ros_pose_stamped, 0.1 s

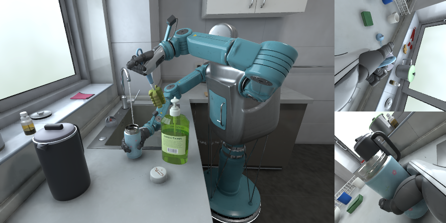R 643 234 293, 11 99 -9, 99 -12 -6, 27, tips 15 22 122, 22 68 123, 5 61 124. L 647 260 640, 97 -22 12, -23 -60 77, 0, tips 65 -96 79, 23 -45 60, 5 -44 56. Base. Camera 624 828 695, -19 -90 -39, -98 22 -1
right_pose: {position: {x: 0.6429, y: 0.2342, z: 0.2927}, orientation: {x: -0.564, y: -0.476, z: -0.491, w: 0.463}}
right_gripper: {position: 0.0273}
right_thumb: {thumb_x: 0.0150, thumb_y: 0.0220, thumb_z: 0.1225}
right_index: {index_x: 0.0215, index_y: 0.0676, index_z: 0.1226}
right_middle: {middle_x: 0.0050, middle_y: 0.0612, middle_z: 0.1236}
left_pose: {position: {x: 0.6470, y: 0.2596, z: 0.6396}, orientation: {x: 0.629, y: 0.216, z: 0.636, w: 0.393}}
left_gripper: {position: 0.0000}
left_thumb: {thumb_x: 0.0646, thumb_y: -0.0961, thumb_z: 0.0793}
left_index: {index_x: 0.0230, index_y: -0.0448, index_z: 0.0604}
left_middle: {middle_x: 0.0046, middle_y: -0.0438, middle_z: 0.0557}
base: {forward: 0.0000, left: 0.0000, turn_left: 0.000}

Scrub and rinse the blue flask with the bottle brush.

right_pose: {position: {x: 0.6377, y: 0.2247, z: 0.3271}, orientation: {x: -0.564, y: -0.484, z: -0.470, w: 0.475}}
right_gripper: {position: 0.0121}
right_thumb: {thumb_x: 0.0178, thumb_y: 0.0530, thumb_z: 0.1132}
right_index: {index_x: 0.0208, index_y: 0.0546, index_z: 0.1200}
right_middle: {middle_x: 0.0050, middle_y: 0.0497, middle_z: 0.1189}
left_pose: {position: {x: 0.6466, y: 0.2594, z: 0.6401}, orientation: {x: 0.629, y: 0.217, z: 0.635, w: 0.393}}
left_thumb: {thumb_x: 0.0637, thumb_y: -0.0959, thumb_z: 0.0793}
left_index: {index_x: 0.0234, index_y: -0.0473, index_z: 0.0556}
left_middle: {middle_x: 0.0056, middle_y: -0.0484, middle_z: 0.0518}
